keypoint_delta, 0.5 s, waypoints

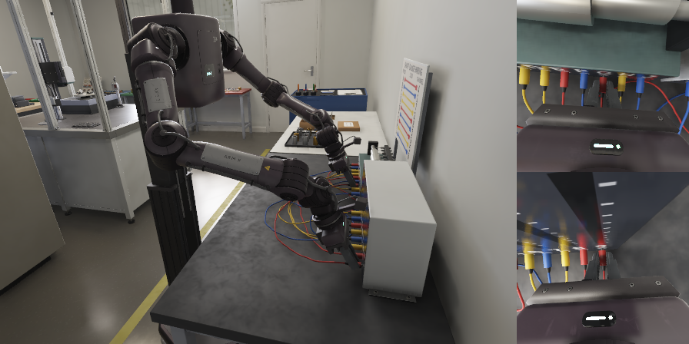R 210 502 593, 47 87 -14, -28 0 -96, 12. L 337 501 1037, 47 87 -13, -28 0 -96, 12. Base. Camera 551, -2 39 92, 100 5 0

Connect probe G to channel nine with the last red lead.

R510501497500498487506498510 L510500497507498510500498487
